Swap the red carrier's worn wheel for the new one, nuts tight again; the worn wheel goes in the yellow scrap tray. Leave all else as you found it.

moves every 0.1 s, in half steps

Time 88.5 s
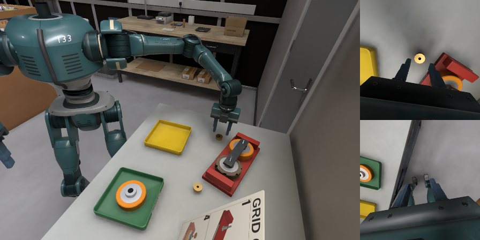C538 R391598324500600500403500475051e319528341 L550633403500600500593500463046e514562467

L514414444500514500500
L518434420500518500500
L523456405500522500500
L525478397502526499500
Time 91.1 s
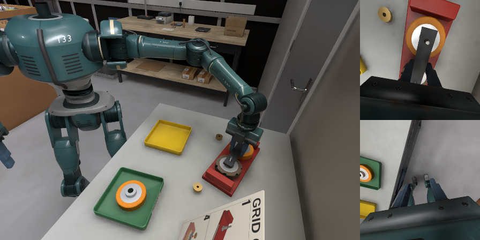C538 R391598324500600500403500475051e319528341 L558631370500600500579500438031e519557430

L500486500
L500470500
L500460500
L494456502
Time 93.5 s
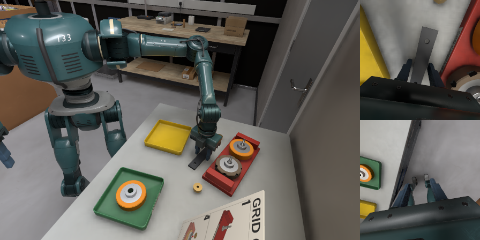C538 R391598324500600500403500475051e319528341 L528647378500600500578500438045e519558445

hold
hold
hold
L498500504
L498484504
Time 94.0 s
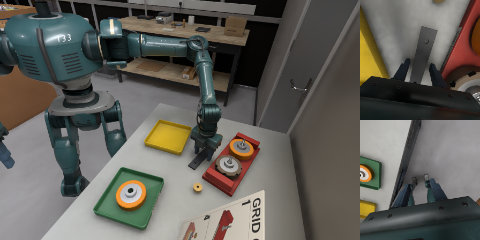C538 R391598324500600500403500475051e319528341 L528647378500600500578500438050e519558445

L498462501
L502436496
L508418490
L520412480
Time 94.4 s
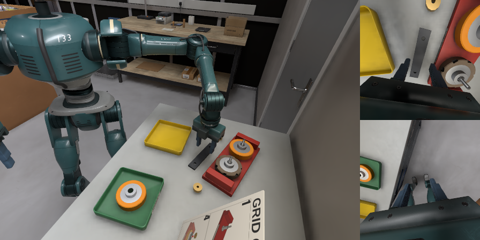C538 R391598324500600500403500475051e319528341 L529632377500600500578500437050e519557449

L533416470
L545432455
L555448444
L562466437e498478421
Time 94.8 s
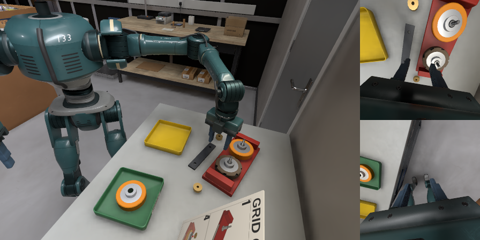C538 R391598324500600500403500475051e319528341 L538620369500600500578500437050e519555440

L563484439500500500500e493480414
L550504452
L531520471
L514520489
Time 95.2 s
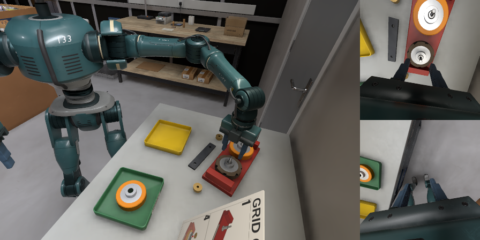C538 R391598324500600500403500475051e319528341 L549620358499600500578501437050e518553426

L505510497
hold
hold
hold
L500518500
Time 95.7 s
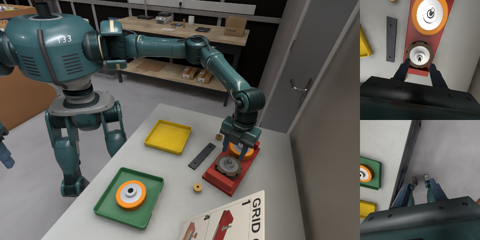C538 R391598324500600500403500475051e319528341 L549621358500600500578500437050e518553425

L500536500
L500548500
L500550500
L500544500
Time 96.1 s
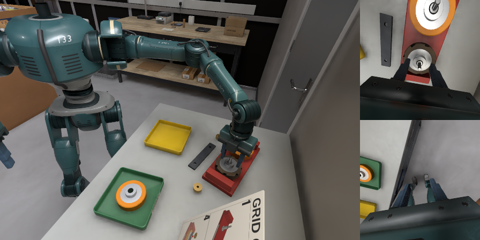C538 R391598324500600500403500475051e319528341 L549631358500600500578500437050e517556423

L500534500
L500518500
hold
hold
L500500500500500500460
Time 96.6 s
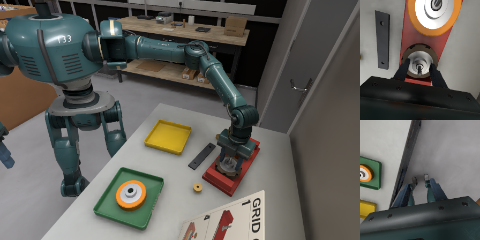C538 R391598324500600500403500475051e319528341 L549635358500600500578500437050e517558422

L500500500500500500460
L500500500500500500460
L500500500500500500461
hold
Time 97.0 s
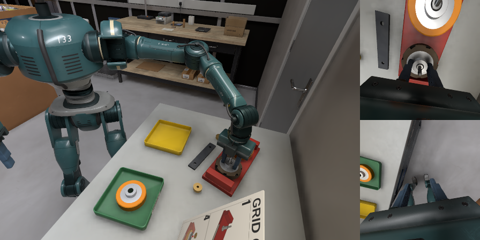C538 R391598324500600500403500475051e319528341 L549635358500600500578500437036e517558422

hold
L500496500
L500480500
L500460500
L500446500
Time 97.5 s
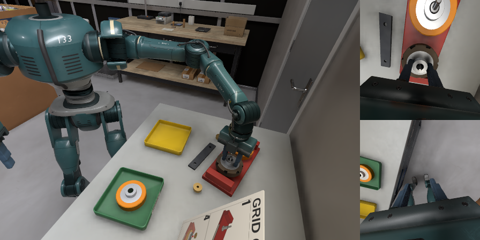C538 R391598324500600500403500475051e319528341 L549630358500600500578500437036e517556423

L500442500
L500438500
L498438501
L486438511500504500500
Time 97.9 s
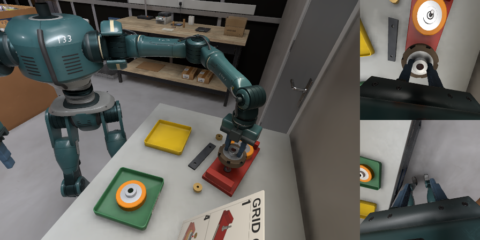C538 R391598324500600500403500475051e319528341 L549617358500600500578500437036e518553426

L470442524500506500500
L447466540500512500500
L428492555500518500500
L417506564501520502500
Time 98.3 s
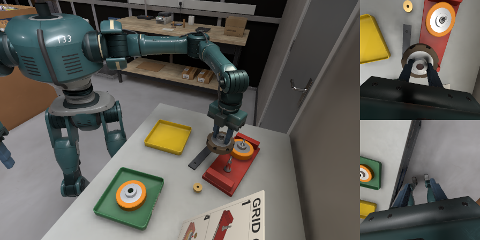C538 R391598324500600500403500475051e319528341 L539611366501600500572499431036e519553439

L415508563501520502500
L415508563501520502500
L415508563501518502500
L416508565501518502500
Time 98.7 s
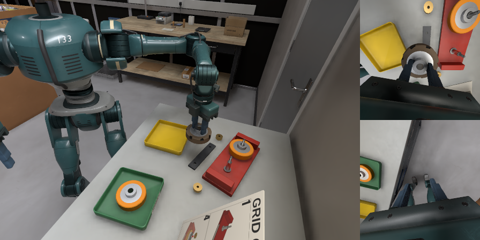C538 R391598324500600500403500475051e319528341 L519613382501600500560500420036e518558455

L416508565501520502500
L415510563499520503500e479526561
L418514561501520502500
L427528553501518502500
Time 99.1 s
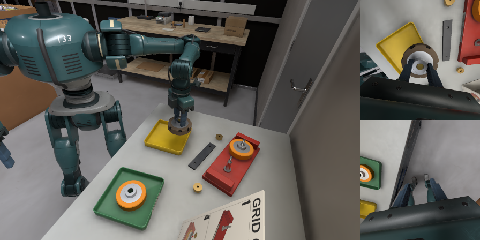C538 R391598324500600500403500475051e319528341 L501616395501600500548500412036e514563468

L442546543501514502500
L465552527501508502500
L485548514
L494530506
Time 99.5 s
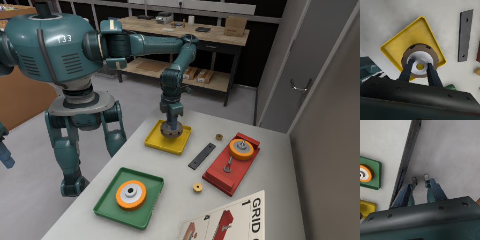C538 R391598324500600500403500475051e319528341 L495627400500600500544500410036e512563473

L498510501
hold
hold
L500498500
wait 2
L499518503
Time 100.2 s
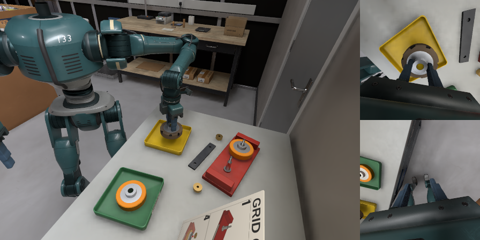C538 R391598324500600500403500475051e319528341 L495627400500600500544500410036e512563473

L499540506e500504500
L498550504
L500546500
L500536500
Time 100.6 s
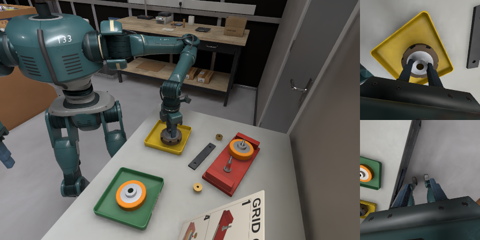C538 R391598324500600500403500475051e319528341 L494638401499600500544501410036e513563471

L500522500e506488491
L500508500
L500504500500500500500
hold
hold
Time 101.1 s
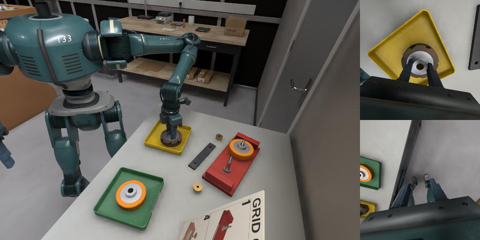C538 R391598324500600500403500475051e319528341 L494639401500600500544500410036e513562470

L498506501500500500514
hold
hold
L501506502
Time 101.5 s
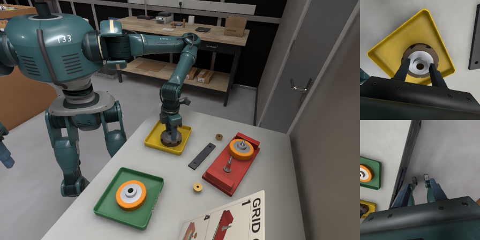C538 R391598324500600500403500475051e319528341 L494639401500600500544500410049e514562470

L501502502
L501486502
L499464498
L492440484500504500500
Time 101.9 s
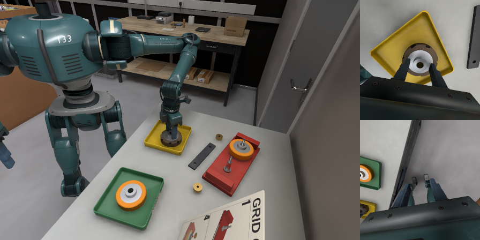C538 R391598324500600500403500475051e319528341 L494636401500600500544500410050e513562471

L485430465500506500500
L475448438500508500500
L466474415500512500500
L462492406502514499500
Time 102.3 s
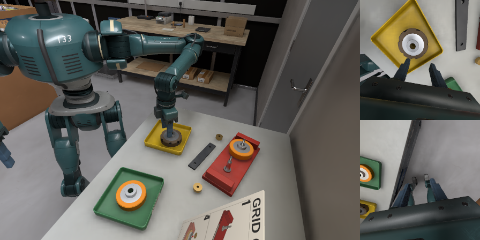C538 R391598324500600500403500475051e319528341 L490626391500600500539500408050e517559457

L461498404500512500500
L462500406500512500500e503470380
L462500406500514500500
L462498406497514499500
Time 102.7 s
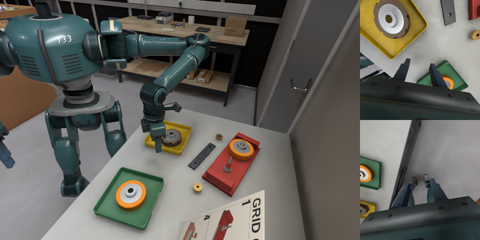C538 R391598324500600500403500475051e319528341 L481625368500600501528501404050e519553430

L460500407498514501500
L462498406498512501500
L461498404500512500500
L462500406499514498500
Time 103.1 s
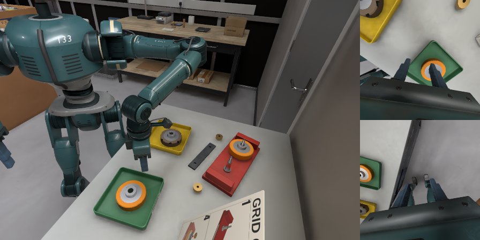C538 R391598324500600500403500475051e319528341 L472625348500600501519501402050e512551408

L463502412497514499500
L473512434498510501500e462500439
L484524460e475504461
Re501500497 L495518482
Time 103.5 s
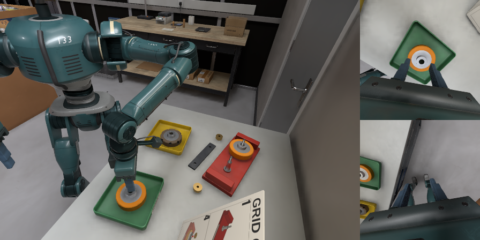C538 R391598324500600500403500475051e319528341 L466628334500600501512501401050e504552395

L498508494
hold
hold
hold
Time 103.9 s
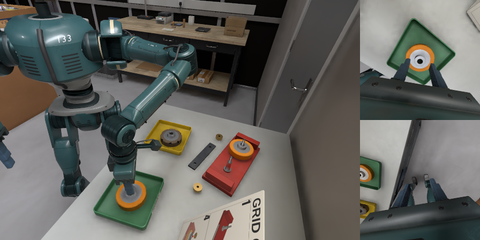C538 R391598324500600500403500475051e319529341 L466629333500600500512500401050e504553394

hold
L497514499500502500500
L493528497
L491534496
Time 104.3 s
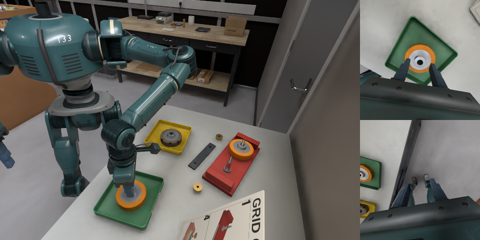C538 R391598324500600500403500475051e319529341 L465633332500600500511500401050e503554393

L492534495
L494532499
L500526500
L500516500
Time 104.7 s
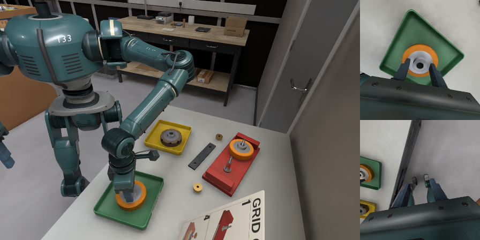C538 R391598324500600500403500475051e319529341 L464639332500600500511500401050e502557392

hold
hold
hold
L500498500500500500460
L500498500500500500460
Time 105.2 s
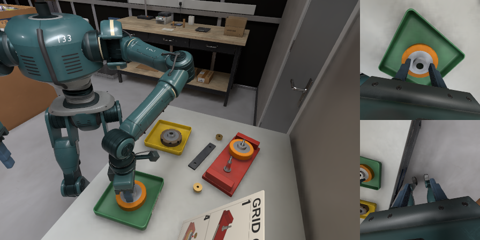C538 R391598324500600500403500475051e319529341 L464639332500600500511500401047e502558391

L500500500500500500460
L500500500500500500462
hold
hold
L500490500
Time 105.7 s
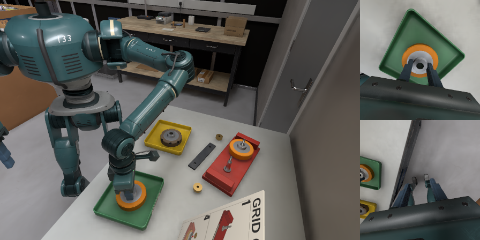C538 R391598324500600500403500475051e319529341 L464639332500600500511500401035e502558391

L500472500
L502448499e504470507
L506430501
L521424508500506500500
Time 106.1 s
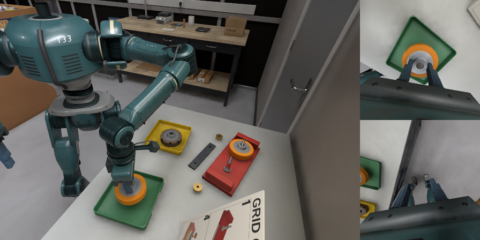C538 R391598324500600500403500475051e319529341 L465628332500600500511500401035e503553393

L545426514500514500500
L569442523500522500500
L586464528500528500500
L595480530502530499500
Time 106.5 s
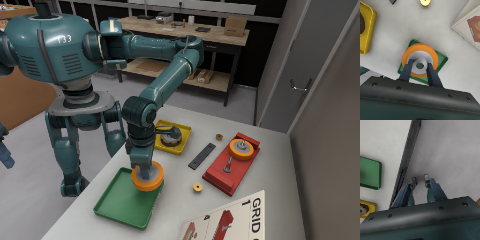C538 R391598324500600500403500475051e318529341 L481617337500600500493500400035e510549404

L597486531502530499500
L597488531501530502500
L598488532501530502500e521502555
L598488532500532500500e515496547
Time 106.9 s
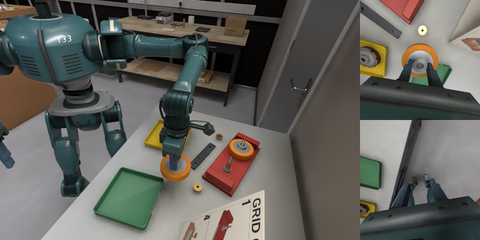C538 R391598324500600500403500475051e318529341 L502615344499600500471500404035e515550416

L597488531502532499500
L597488531502530499500
L597488531500530500500
L597488531500532500500
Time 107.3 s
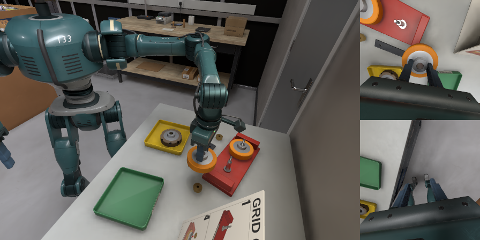C538 R391598324500600500403500475051e318529341 L523613350500600500450500413035e517551424

L596488532500532500500
L595488530500530500500
L595488530500530500500
L580500525500526500500
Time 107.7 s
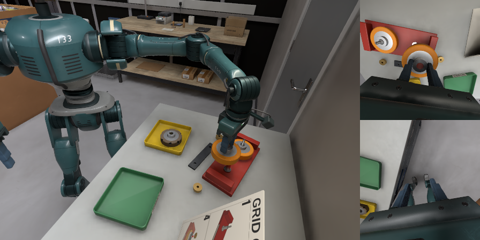C538 R391598324500600500403500475051e318529341 L544611357499600500432500427035e518552427

L553520516499518498500
L526524507499510498500
L508514502
hold
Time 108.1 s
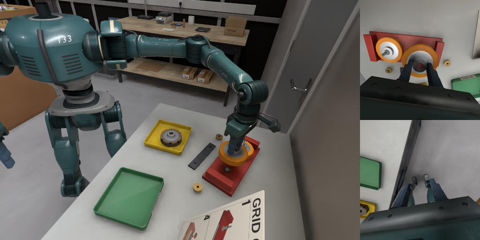C538 R391598324500600500403500475051e318529341 L549615358500600500427500431035e518553426

hold
hold
hold
L497512499
L497526499
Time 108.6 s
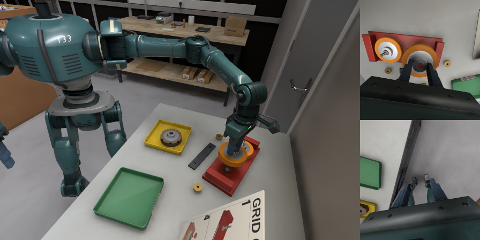C538 R391598324500600500403500475051e319529341 L549617358500600500427500431035e518553426

L498534501
L500530500
L500524500
L499516498
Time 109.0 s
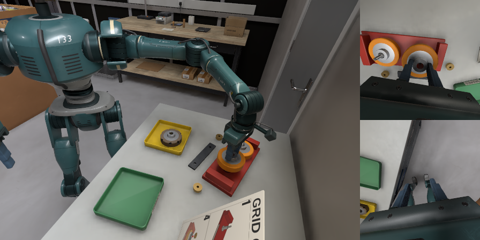C538 R391598324500600500403500475051e319529341 L549624358500600500427500431035e518556426

L500512500
L500510500e498494494
L500506500e500494496
hold
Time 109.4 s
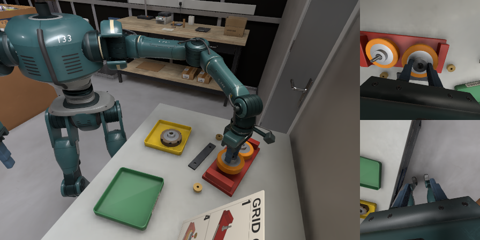C538 R391598324500600500403500475051e319529341 L549626358500600500428500431035e518555425

hold
hold
L498512501
L500526500
L500532500
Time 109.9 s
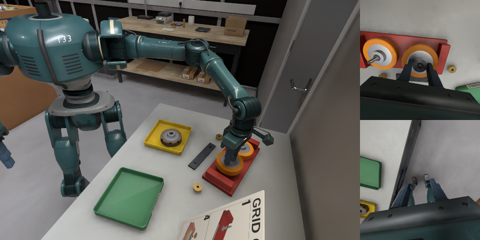C538 R391598324500600500403500475051e319529341 L549628358500600500428500431035e518556424

L500530500
L500524500
L500514500
L499506498
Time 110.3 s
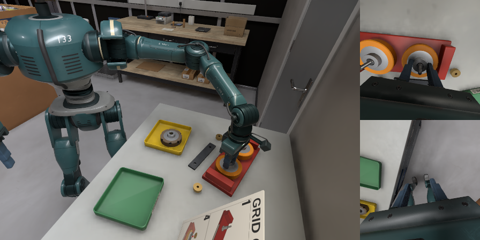C538 R391598324500600500403500475051e319529341 L549634358500600500428500431035e517558423

hold
hold
L500506500500500500513
hold
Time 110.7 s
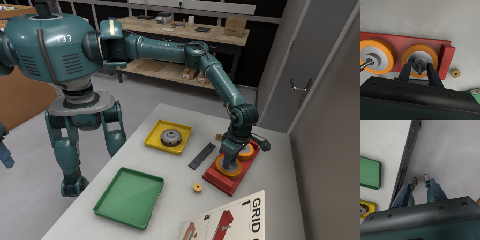C538 R391598324500600500403500475051e319529341 L549634358500600500428500431042e517558423

hold
hold
L500488500
L500470500
